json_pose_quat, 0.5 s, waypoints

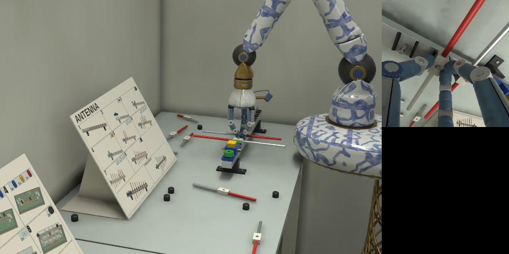R 397 74 81, -2 7 -100, -2 100 7, 9, tips 0 -25 147, 5 4 146, -6 3 146. Base. Camera 80 1830 713, 25 -91 -33, -96 -27 2
{"arm": {"position": [0.397, 0.074, 0.081], "rotation": [0.011, 0.009, -0.999, -0.036], "gripper": 0.009, "thumb": [0.000, -0.025, 0.147], "index": [0.005, 0.004, 0.146], "middle": [-0.006, 0.003, 0.146]}, "base": [0.000, 0.000, 0.000]}

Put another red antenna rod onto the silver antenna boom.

{"arm": {"rotation": [0.010, 0.009, -0.999, -0.036], "gripper": 0.020, "thumb": [0.000, -0.032, 0.145], "index": [0.010, 0.006, 0.146], "middle": [-0.010, 0.005, 0.146]}}
